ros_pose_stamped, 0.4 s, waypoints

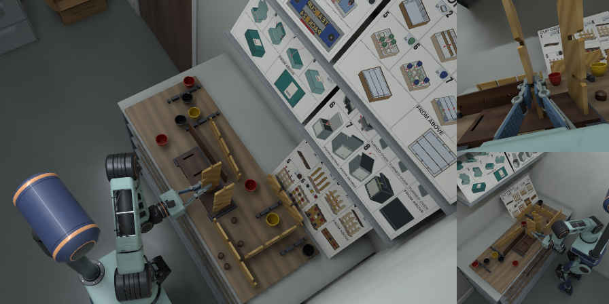R 438 215 115, 100 -1 0, -1 -100 1, 7. Base. Camera 78 -288 1744, 29 32 -90, 83 -55 7
pose: {position: {x: 0.4378, y: 0.2154, z: 0.1153}, orientation: {x: 0.706, y: 0.001, z: 0.708, w: 0.007}}
gripper: {position: 0.0071}
base: {forward: 0.0000, left: 0.0000, turn_left: 0.000}

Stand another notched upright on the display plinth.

pose: {position: {x: 0.4379, y: 0.2124, z: 0.1083}, orientation: {x: 0.701, y: -0.004, z: 0.713, w: 0.004}}
gripper: {position: 0.0003}
base: {forward: -0.0005, left: 0.0004, turn_left: 0.000}
